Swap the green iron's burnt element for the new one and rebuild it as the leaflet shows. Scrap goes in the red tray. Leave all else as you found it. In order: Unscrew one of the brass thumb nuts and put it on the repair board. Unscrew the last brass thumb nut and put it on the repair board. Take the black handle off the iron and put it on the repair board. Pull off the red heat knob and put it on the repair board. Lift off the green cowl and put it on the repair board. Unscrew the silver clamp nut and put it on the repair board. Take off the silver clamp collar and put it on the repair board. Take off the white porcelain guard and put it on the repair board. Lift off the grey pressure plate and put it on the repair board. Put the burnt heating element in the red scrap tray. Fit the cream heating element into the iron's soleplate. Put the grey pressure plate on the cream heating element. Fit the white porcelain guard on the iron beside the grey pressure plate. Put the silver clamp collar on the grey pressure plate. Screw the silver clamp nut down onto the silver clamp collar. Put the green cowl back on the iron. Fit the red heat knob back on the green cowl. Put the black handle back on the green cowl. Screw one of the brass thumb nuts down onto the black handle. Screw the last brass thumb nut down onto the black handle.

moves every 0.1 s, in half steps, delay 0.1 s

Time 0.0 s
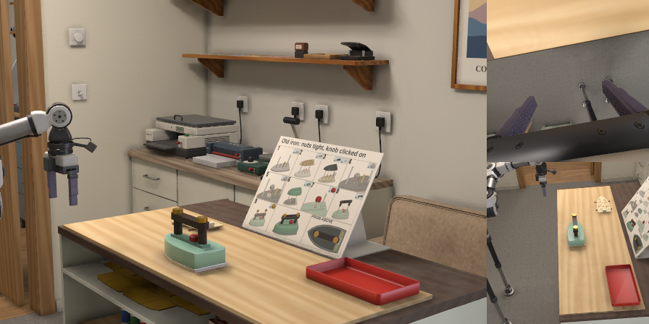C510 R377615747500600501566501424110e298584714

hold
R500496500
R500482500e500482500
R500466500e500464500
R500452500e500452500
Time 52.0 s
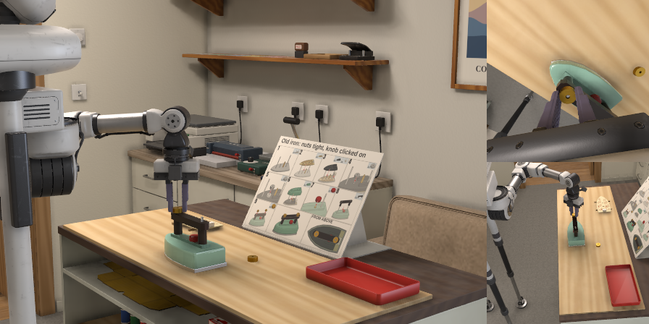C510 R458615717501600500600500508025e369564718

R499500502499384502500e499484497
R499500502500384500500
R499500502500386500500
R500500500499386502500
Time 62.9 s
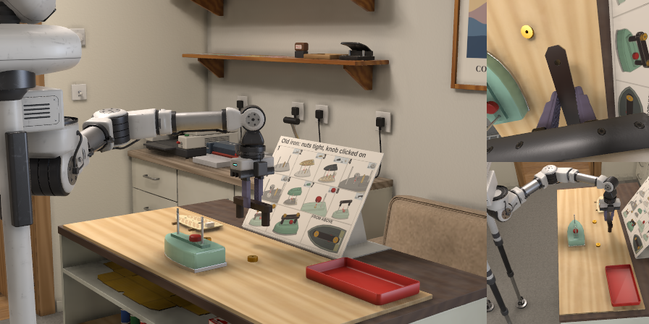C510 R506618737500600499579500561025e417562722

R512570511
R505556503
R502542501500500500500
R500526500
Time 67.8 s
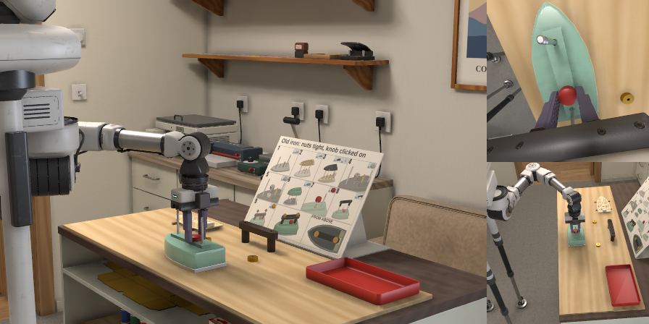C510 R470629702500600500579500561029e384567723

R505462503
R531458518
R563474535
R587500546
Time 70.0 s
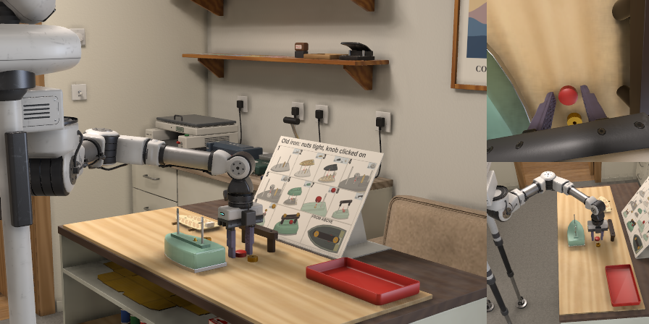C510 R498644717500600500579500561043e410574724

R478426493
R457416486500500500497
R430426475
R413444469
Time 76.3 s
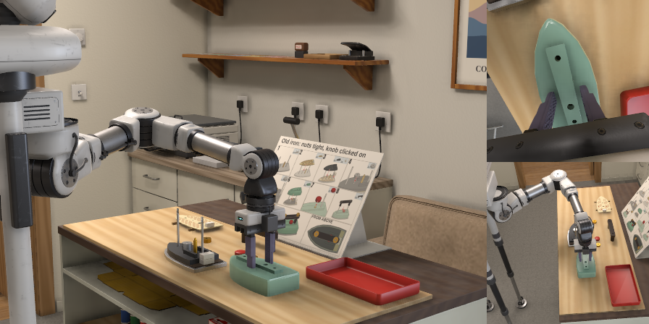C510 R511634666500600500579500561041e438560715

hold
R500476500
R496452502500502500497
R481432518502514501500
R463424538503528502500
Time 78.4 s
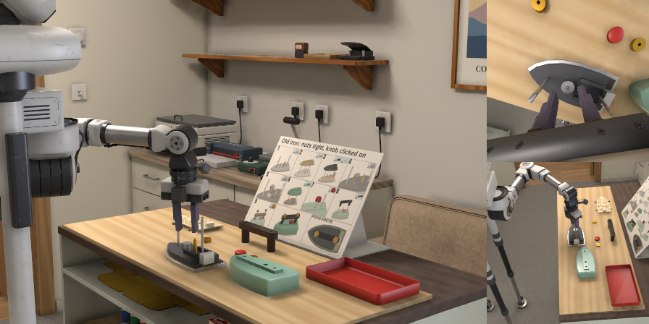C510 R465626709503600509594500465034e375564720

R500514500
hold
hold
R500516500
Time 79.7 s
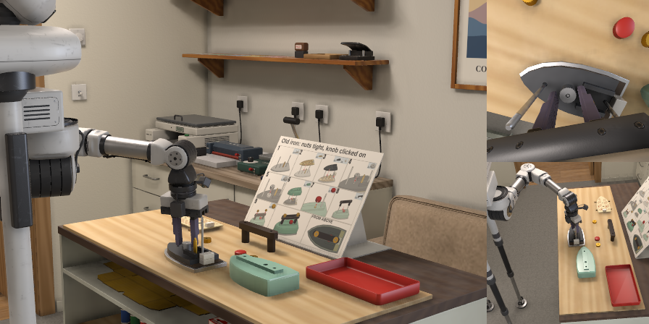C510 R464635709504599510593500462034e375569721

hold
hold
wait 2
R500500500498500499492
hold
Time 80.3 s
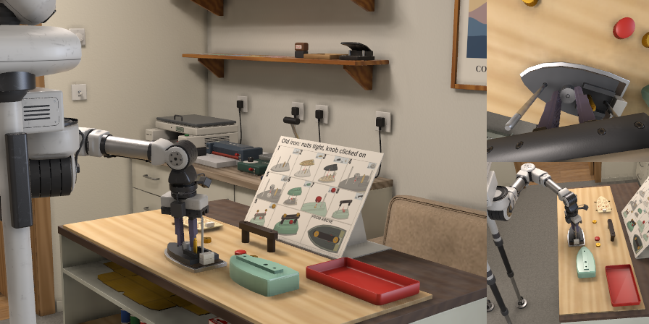C510 R464635709504599510592500462024e375568721

hold
R500500500500452500500e515508503
R500500500500406500500
R500500500500384500500
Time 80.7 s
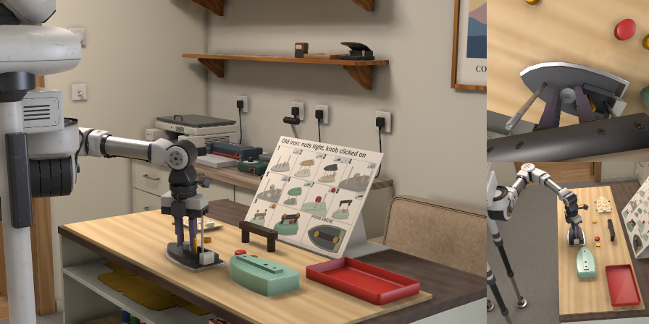C510 R464635709503599510596500473024e375569721

R500500500500384500500
R500500500500384500500e521508504
R500500500500384500500
R500500500499384502500
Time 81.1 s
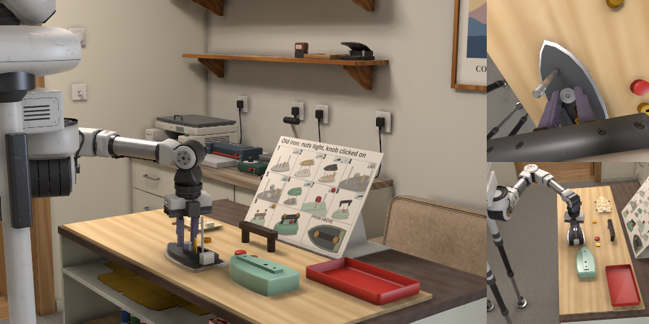C510 R464635709495599509585500553023e380570722

R500500500499384502500e509510504
R501500498500384500500
R501500498502390501510
R501500498500430500509
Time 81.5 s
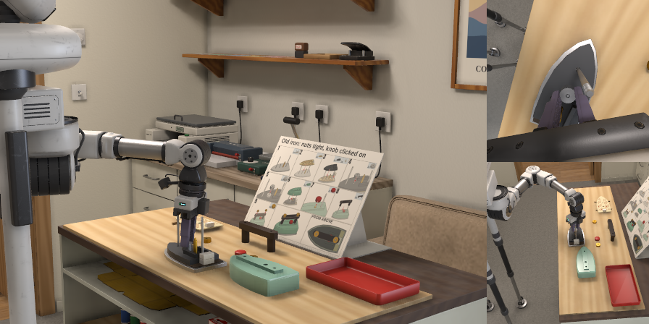C510 R464634709490599502518500598023e382572723

R500500500500472500500
hold
R500500500500508500500
R500500500500548500500
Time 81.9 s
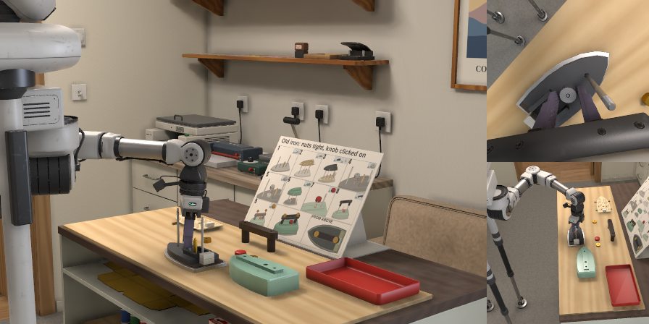C510 R464634709490599498486500599032e382572723

R500500500500590500500e504500501
R500500500501612498500
R502500501501616498500
R499498502500616500500
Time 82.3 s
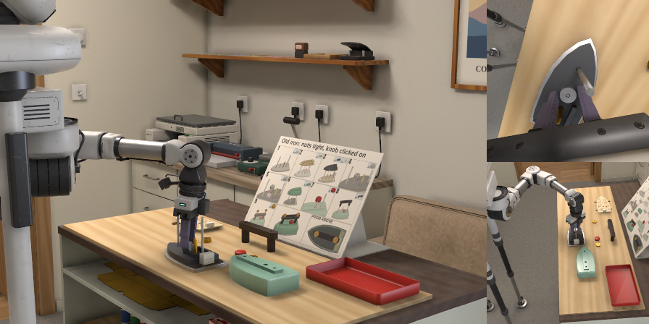C510 R464635709490599504538500592032e382572723

R500500500500616500500
R500500500500616500500
R500500500500616500500
R500500500500616500500e473500494
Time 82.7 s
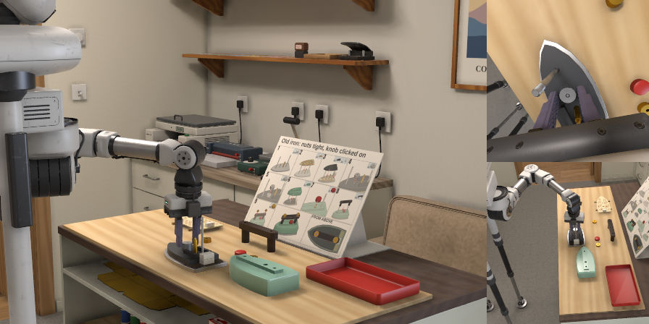C510 R464634709496599510594500533032e379570722

R500500500498608499484
R502500501498570499500
R501500503500528500500
R500500500
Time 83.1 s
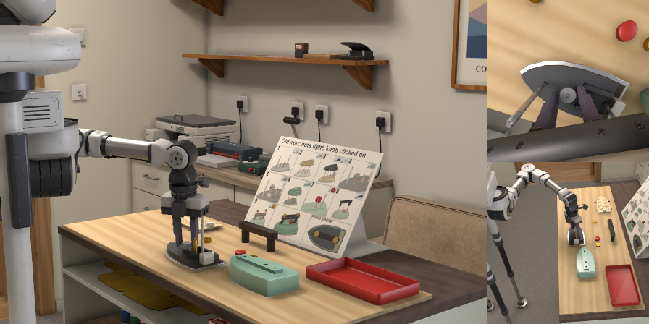C510 R464634709504599510593500464032e375569721

hold
hold
R500500500500492500500
R500500500500454500500
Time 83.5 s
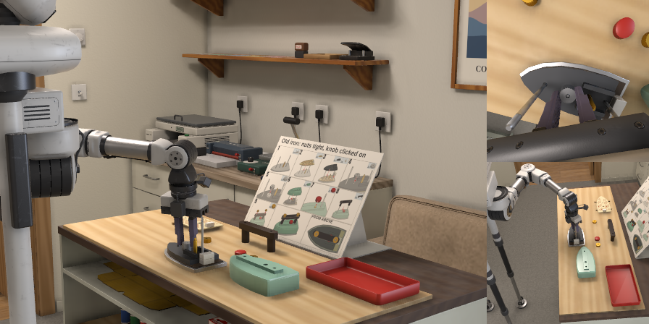C510 R464634709504599510593500462025e375569721

R500500500500412500500e523506505
R500500500499388502500
R500500500499384502500
R500500500501384503500
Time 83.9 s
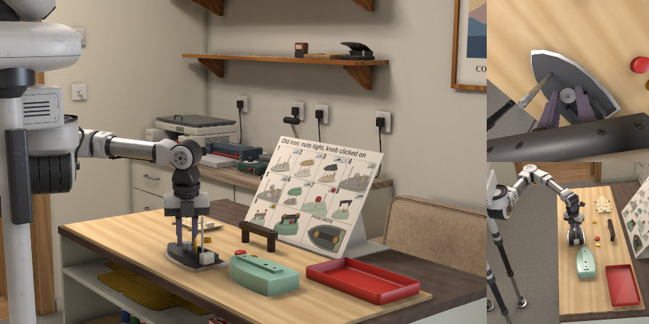C510 R464634709498599510597500524025e378570722

R501500498501384503500
R501500498500382500500
R501500498500382500500e505516503
R501500498500384500500
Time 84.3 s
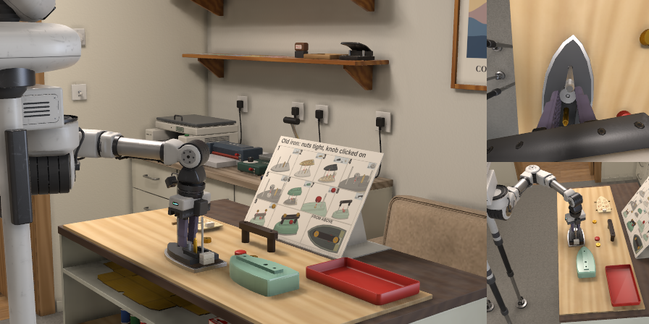C510 R464634709491599505547500588025e382570723

R501500498500392500510
R503500499500430500507
R503500499500472500500
hold
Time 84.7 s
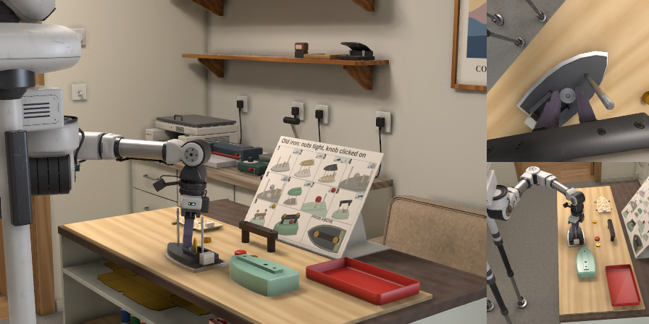C510 R464634709489599498487500599025e382573723

R500500500
hold
R500500500500508500500
R500500500500546500500
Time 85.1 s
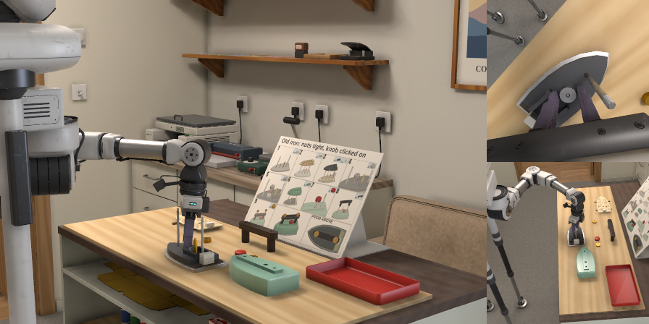C510 R464634709490599498487500599032e382573723

R500500500500590500500
R500500500501612498500
R499500502501616498500e489498498
R499500502500616500500
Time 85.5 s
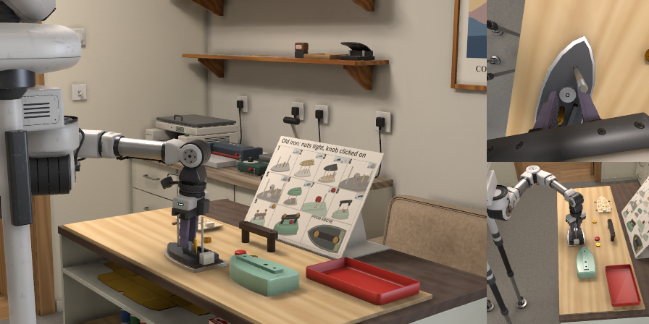C510 R464634709491599505548500588032e382571723

R500500500500616500500
R500498500500616500500
R500500500500616500500
R502500501498616499500
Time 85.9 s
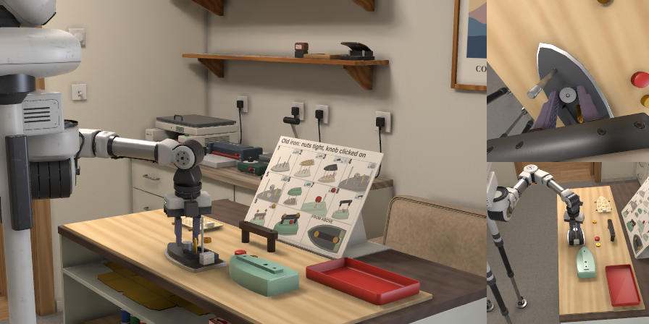C510 R464634709498599511597500524032e379570722

R500502500498610499485
R500500500500570500500
R500500500502528501500
hold
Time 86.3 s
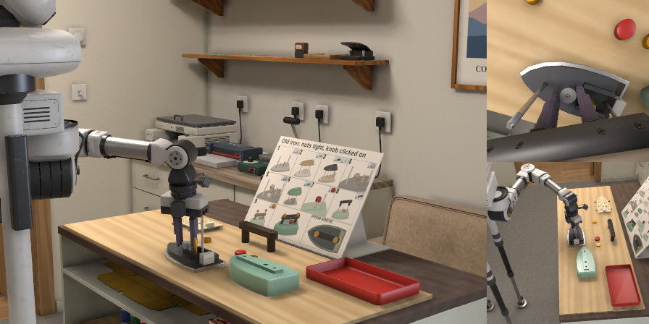C510 R464634709504599510593500463025e375570721

hold
hold
R500500500500492500500
R500500500500452500490
R500500500500410500500e520506506
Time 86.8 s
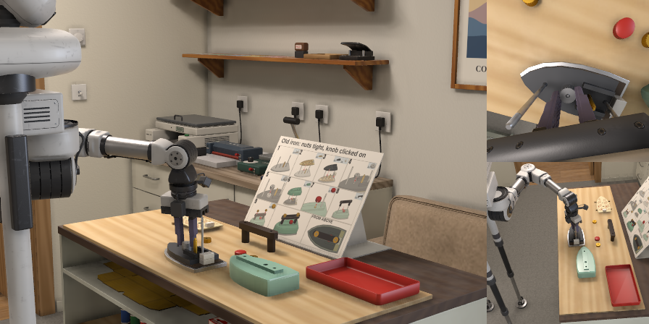C510 R464634709504599510593500463024e375569721

R500500500500388500500
R500500500500384500500
R500500500500384500500
R500500500500384500500e517510504
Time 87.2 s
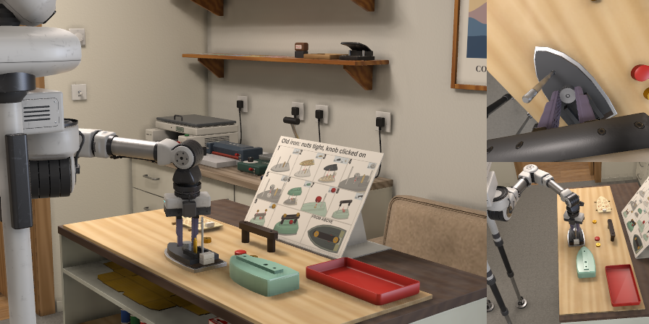C510 R464634709496599510594500534024e379570722

R501500498500384500500
R501500498500384500500
R501500498500384500500e506514502
R501500498500390500510
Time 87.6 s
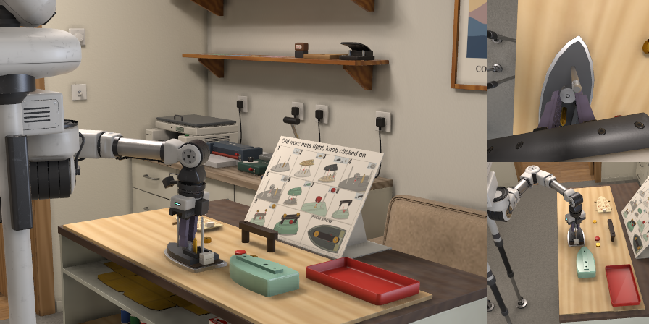C510 R464634709490599504538500592023e382571723

R503500499500430500509
R503500499500472500500
hold
hold
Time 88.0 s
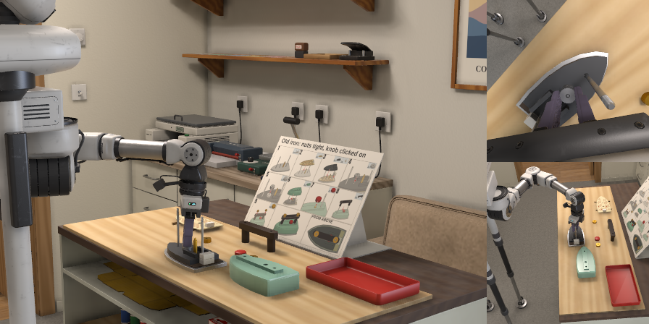C510 R464634709489599499486500599023e382573723

R500500500
R499500502500508500500
R499500502498548499500
R500500500498590499500
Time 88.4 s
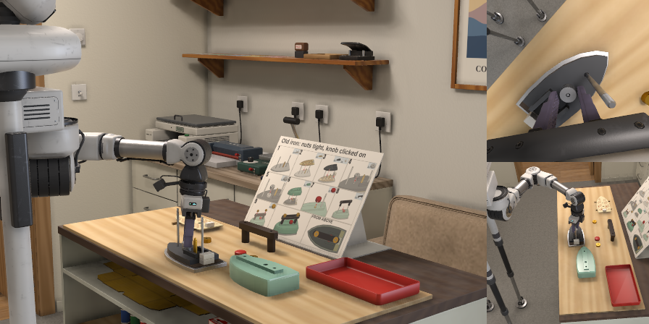C510 R464634709489599499488500599032e382573723

R500500500500612500500
R500500500500616500500
R500500500500616500500
R500500500501616498500
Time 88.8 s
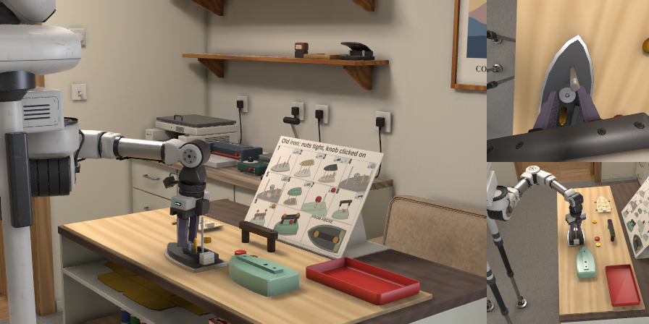C510 R465634709491599506557500582032e382571723

R500500500499616497500e477502495
R499500502500616500500
R500500500500616500500
R500500500500608500484
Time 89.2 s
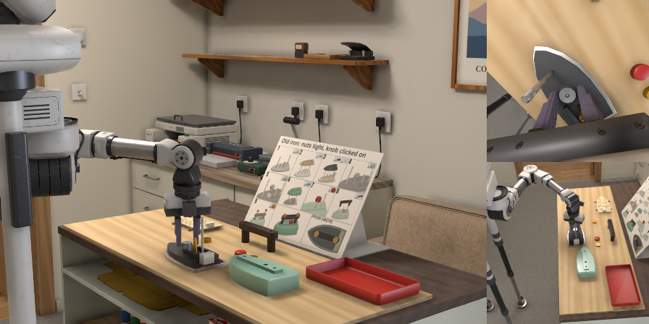C510 R465634709499599510599500513032e378570722

R500500500500570500500
R500500500500528500500
hold
hold
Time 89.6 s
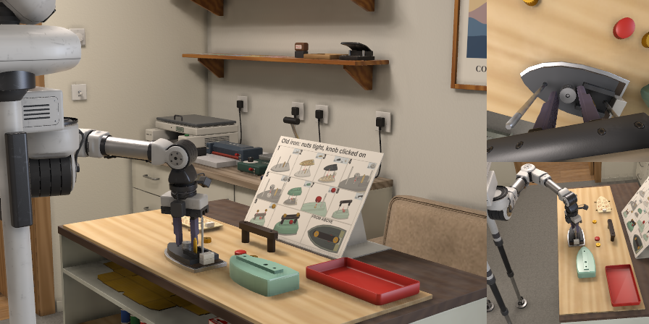C510 R464634709504599510592500462032e375569721

hold
hold
hold
R500500500500454500500e508504503
R500500500500406500500
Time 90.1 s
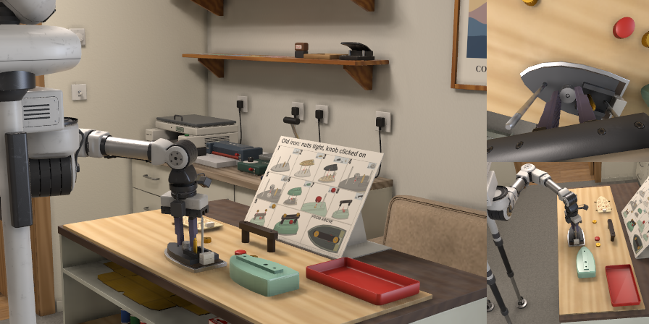C510 R464634709504599510593500464025e375569721

R500500500500384500500e524508507
R500500500500384500500
R500498500500384500500
R500498500499384502500
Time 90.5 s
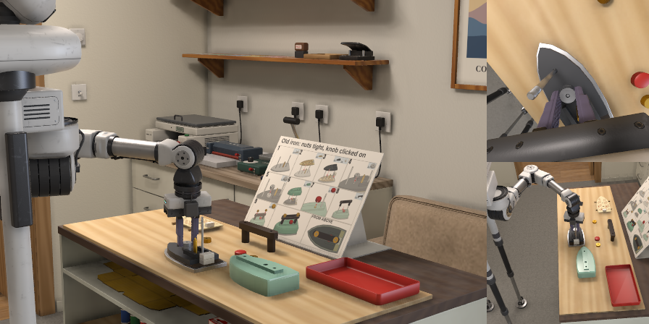C510 R464634709496599510590500543025e379571722

R500498500499384502500e512510503
R500498500500384500500
R500498500500382500500
R500498500502390501510e502510501
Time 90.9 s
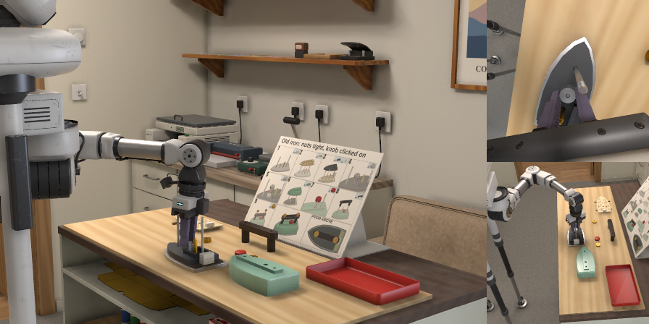C510 R464634709490599503528500596025e382572723

R500500500502430501508
R500500500500474500500
R500500500500496500500
R501500498500508500500
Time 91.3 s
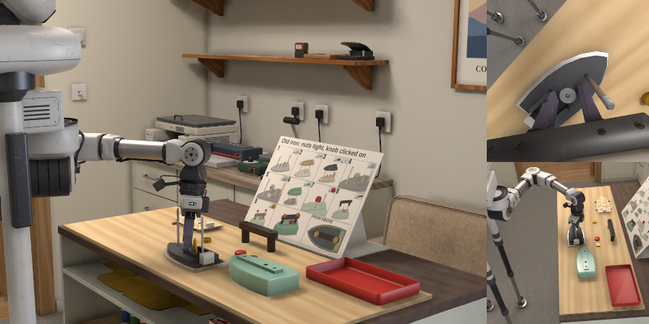C510 R464634709490599498487500599033e382574723

R500500500500546500500
R500500500500590500500
R500500500500612500500
R500500500500616500500
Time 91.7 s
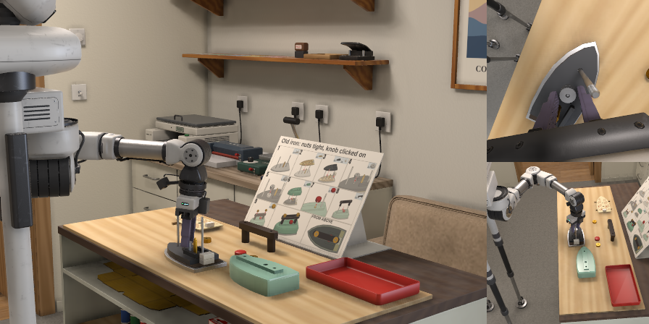C510 R464634709490599503528500596033e382573723

R499500502498616499500
R499500502498616499500
R500500500498616499500
R500500500501616498500
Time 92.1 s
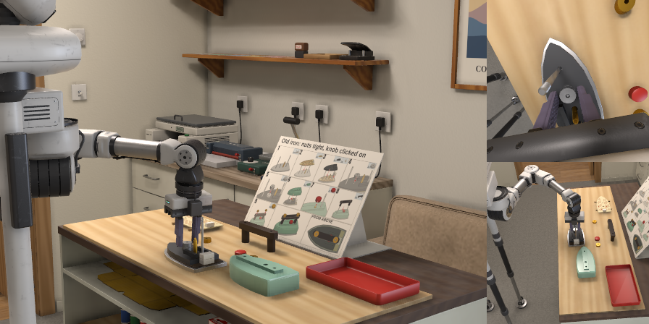C510 R464634709495599509590500543033e380571722

R500500500501616498500e478502493
R500500500500610500484
R500500500500570500500
R500500500500528500500
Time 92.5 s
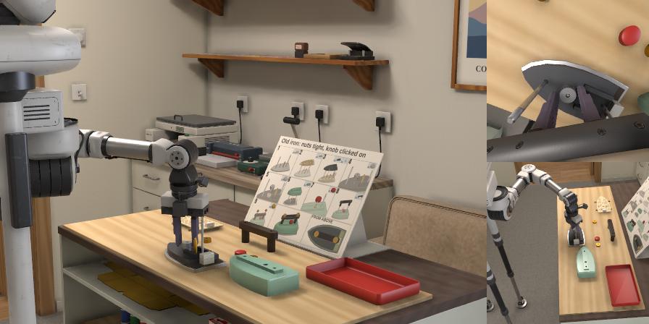C510 R464634709503599510594500466031e375570721

hold
R500500500500492500500
R500500500500452500500
R500500500500410500500
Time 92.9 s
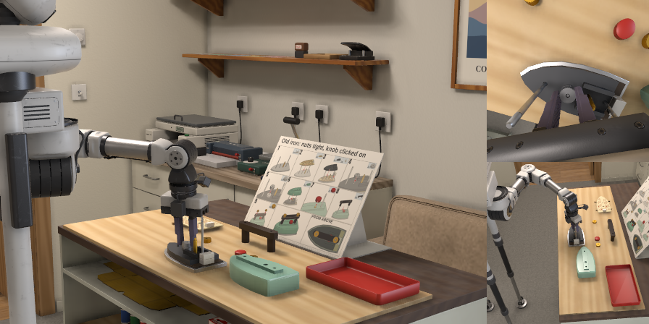C510 R464634709504599510594500467025e375570721

R500500500499388502500e522506507
R500500500499384502500
R500500500500384500500
R500500500502384501500e518510505
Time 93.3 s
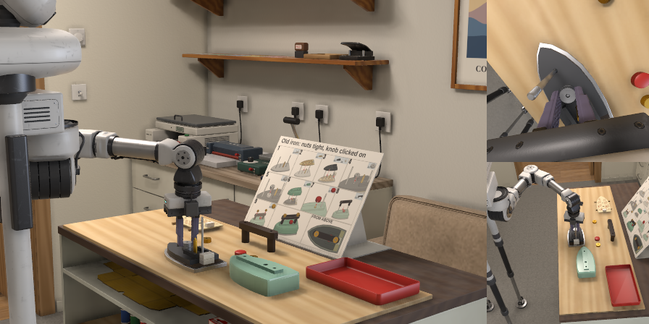C510 R464634709495599509590500544025e379571722

R500500500502384501500
R500500500500384500490
R500500500500384500500
R500500500500390500510
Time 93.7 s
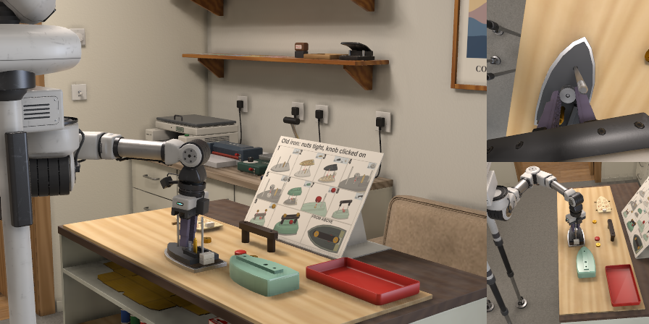C510 R464634709490599503528500596024e382572723

R500500500500430500508
R500500500500472500500
hold
hold
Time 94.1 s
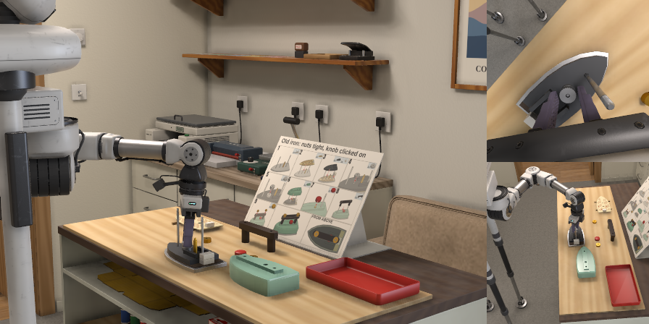C510 R464634709490599498486500599034e382573723

hold
R500500500500508500500
R500500500500546500500
R500500500500590500500e503502502
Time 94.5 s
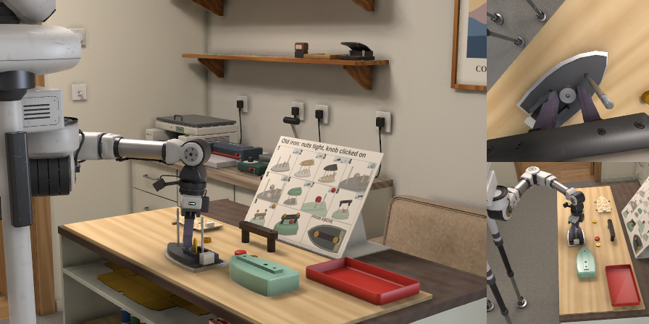C510 R464634709490599499491500600032e382573723

R500500500500612500500
R500500500500616500500
R500498500500616500500
R500500500500616500500
